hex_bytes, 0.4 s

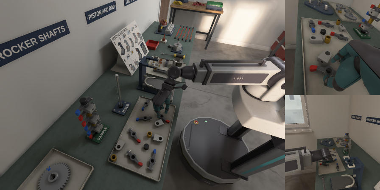R 134 583 423, 20 93 -30, -83 0 -55, 18, tips 15 24 122, 16 78 123, 6 36 87, -9 31 78, -18 32 70. Base. Camera 624, 3 72 69, 100 -4 0

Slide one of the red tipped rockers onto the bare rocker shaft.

7BF8388C1800800800EAB8037F77F580178A7F4800800800800800800800800800800800800
